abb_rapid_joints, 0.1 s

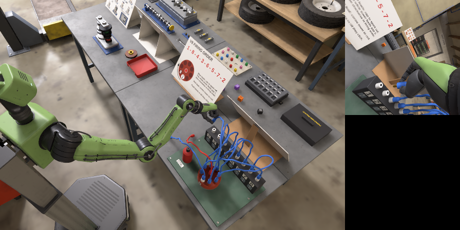R joints 46 34 75 -78 -5, 636 -529 1054, -2 -48 -88, 94 -30 14, 2, tips 8 35 123, 16 58 125, 7 45 63, -10 43 56. Torso joints 718. Base. Camera -86 -767 2113, 48 33 -81, 56 -83 0
MoveAbsJ [45.5,34.3,75.4,-78.4,-5.2], vmax, fine, tool0;
g_MoveTo 1.6;
Set_thumb [8.5,34.8,123.0];
Set_index [16.4,58.1,125.3];
Set_middle [6.7,44.8,62.9];
Set_ring [-10.3,42.8,55.7];
Set_torso [717.9];
Set_base [0.0,0.0,0.0];

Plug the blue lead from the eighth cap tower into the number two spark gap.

MoveAbsJ [43.4,36.0,68.6,-66.8,-17.2], vmax, fine, tool0;
g_MoveTo 0.0;
Set_thumb [19.9,74.1,102.4];
Set_index [24.6,18.2,100.3];
Set_ring [-10.3,42.4,56.4];
